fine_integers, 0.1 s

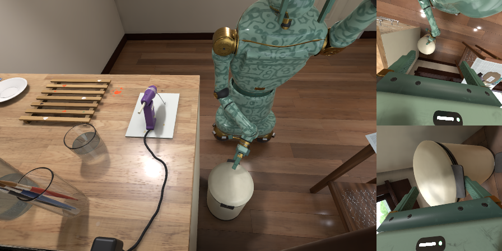R 551 -144 395, 65 -38 -66, -67 12 -73, 109. L 411 -34 1118, 0 0 -100, 0 100 0, 110. Camera 1052 -319 1381, -61 -9 -78, -8 100 -5
55079,-14424,39462,-15473,20867,-10871,10922,41055,-3388,111761,2,-31399,11,11000

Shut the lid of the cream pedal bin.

55110,-14426,39109,-15479,20872,-10850,10904,41059,-3388,111756,3,-31404,13,11000
